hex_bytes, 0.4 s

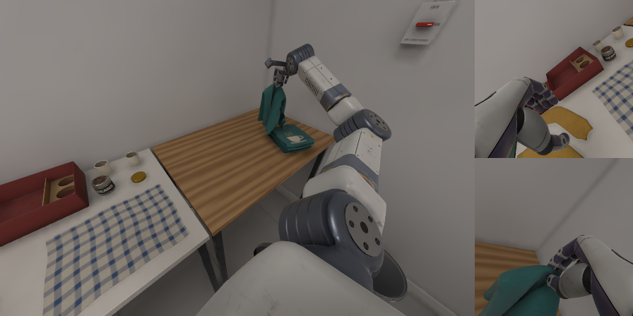R 190 223 813, -3 91 41, -6 -41 91, 0, tips 16 44 122, 22 59 126, 5 56 124, -13 53 121, -28 55 110. L -505 264 -20, -16 97 21, 59 26 -77, 51, tips 15 -14 124, 21 -80 126, 4 -80 125, -13 -80 122, -27 -83 110. Base. Head -52 40. Camera 526, 0 64 77, 100 0 0

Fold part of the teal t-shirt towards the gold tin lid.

64E8B887179F8A46A4FFF800800800800800800800800800800800800800800800800800800800800800763800800800800800800800800800800800800800800800800800800800800
